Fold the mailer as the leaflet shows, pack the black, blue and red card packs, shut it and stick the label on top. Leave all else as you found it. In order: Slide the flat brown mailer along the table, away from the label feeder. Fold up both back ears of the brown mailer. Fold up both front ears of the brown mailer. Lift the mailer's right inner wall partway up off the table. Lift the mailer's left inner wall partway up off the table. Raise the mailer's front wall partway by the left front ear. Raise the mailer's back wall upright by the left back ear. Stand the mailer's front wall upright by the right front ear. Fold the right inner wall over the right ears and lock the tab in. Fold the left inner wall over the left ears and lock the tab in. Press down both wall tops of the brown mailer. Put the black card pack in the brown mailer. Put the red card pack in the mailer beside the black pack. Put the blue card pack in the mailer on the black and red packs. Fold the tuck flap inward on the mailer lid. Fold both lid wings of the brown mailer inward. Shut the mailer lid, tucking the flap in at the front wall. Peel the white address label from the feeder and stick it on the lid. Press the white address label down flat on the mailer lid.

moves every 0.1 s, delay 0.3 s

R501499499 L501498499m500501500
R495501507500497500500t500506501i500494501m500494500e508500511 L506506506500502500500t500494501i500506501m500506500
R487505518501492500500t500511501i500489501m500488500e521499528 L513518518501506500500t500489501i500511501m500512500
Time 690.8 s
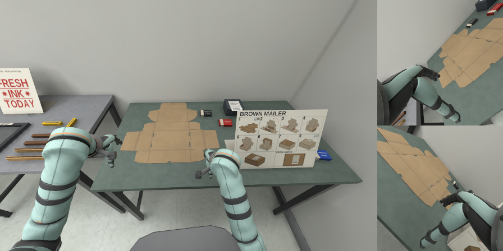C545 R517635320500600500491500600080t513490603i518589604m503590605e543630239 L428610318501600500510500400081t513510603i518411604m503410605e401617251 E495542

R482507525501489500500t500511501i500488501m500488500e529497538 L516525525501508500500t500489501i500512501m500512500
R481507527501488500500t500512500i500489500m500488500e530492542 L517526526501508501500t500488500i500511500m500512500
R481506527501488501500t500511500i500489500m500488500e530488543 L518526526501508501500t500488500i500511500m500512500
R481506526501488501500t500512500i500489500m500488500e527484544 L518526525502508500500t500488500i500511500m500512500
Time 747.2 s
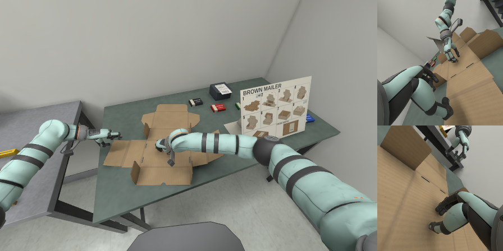C548 R467646335501599514412494548026t512519605i518558605m503558606e557590301 L412631339531594513413534464026t514487590i513433592m505464562e379592255 E495542

Rt507508499 L529476500500500499500t499502501
L532479500
L534483500500500500500t499501500
Rt505504499 L534486500
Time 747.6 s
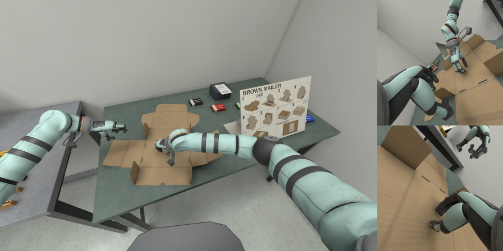C548 R466646335501599514412494548023t513522604i518558605m503558606e557590301 L423619339531594513413534464028t514488590i513433592m505464562e377589256 E495542

L531491500499500501500e505495512
Rt504503499 L526494500
Rt504502500 L515496500
Rt504502500 L502499500
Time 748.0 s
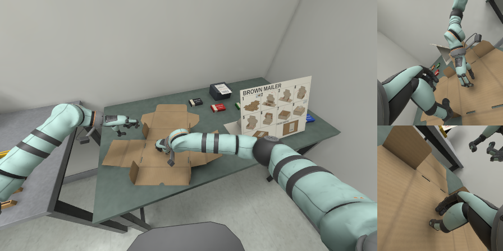C548 R466646335501599514412494548021t514524604i518558605m503558606e557590301 L436612339531594513413533463029t513489591i513433592m505464562e378587259 E495542

Rt504501500 L484501499
Rt503501500 L470503499501500499500
Rt503500500 L466506499501500498500
Rt503500501 L466508499
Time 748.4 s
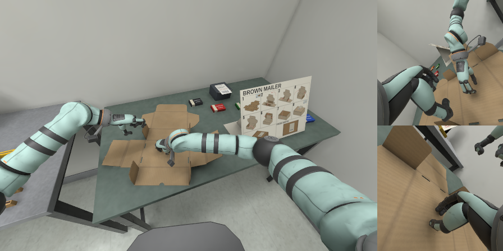C548 R466646335501599514412494548021t514523604i518558605m503558606e557590301 L443611339530595512413532463029t513489590i513433592m505464562e379586262 E495542

Rt503500501 L469506499
Rt503500501 L475501499500500500500
L483493499
Rt503499500 L491488500
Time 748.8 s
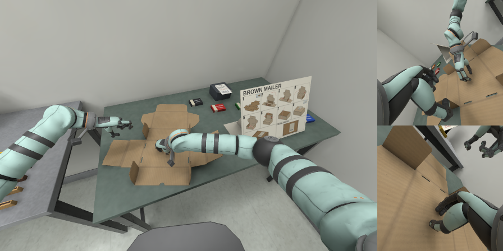C548 R466646335501599514412494548022t514523604i518558605m503558606e557590301 L427614339532594513414534463029t513489590i513433592m505464562e377587257 E495542

Rt502499500 L497491500
L500496500
Rt502498501
hold
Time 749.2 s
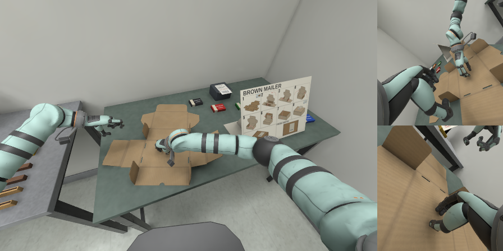C548 R466646335501599514412494548022t514522604i518558605m503558606e557590301 L420612339532594513414535463029t513489590i513433592m505464562e375585256 E495542

L499501500
R502502500t502498501 L487509500499500501500
R503500500500501501500t502497501 L473519501499501502500
R503498499 L468523501499501503500
R503497499 L470524501
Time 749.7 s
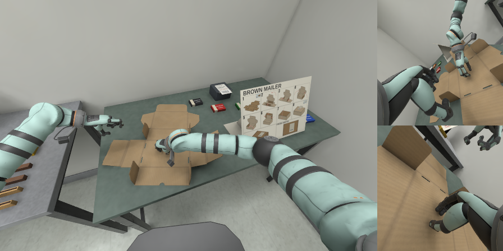C548 R466646335501599514412494548022t513522604i518558605m503558606e557590301 L420612339532594513414534463029t513489590i513433592m505464562e375584256 E495542

R503495499501501500500t500497500 L476528500500500502500
R503494499t499499500 L482533499500501503500
R503494499t498501499 L490536499
R502494499 L498536499
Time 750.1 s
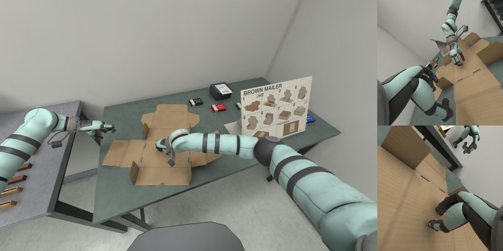C548 R467646335500599513413494548024t515521605i518558605m503558606e558590300 L407622339530595512412532464029t513489590i513433592m505464562e376586256 E495542

L501522499
hold
hold
hold
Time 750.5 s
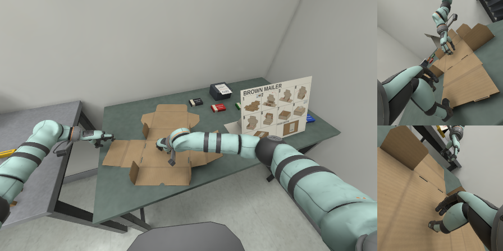C548 R468644335500599514413493549024t513520605i518558605m503558606e559589301 L401639339528595511411530465029t513489590i513433592m505464562e381592259 E495542

hold
hold
hold
hold
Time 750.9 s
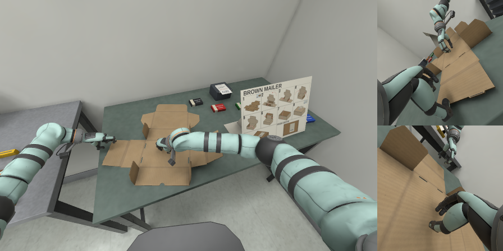C548 R468644335500599514413493549024t513521604i518558605m503558606e559589301 L401641339527596511411530465029t513489590i513433592m505464562e382592259 E495542

hold
L501511499
L501523499
R501503499 L502520499
R501507499 L502510499
R501507499 L505503499
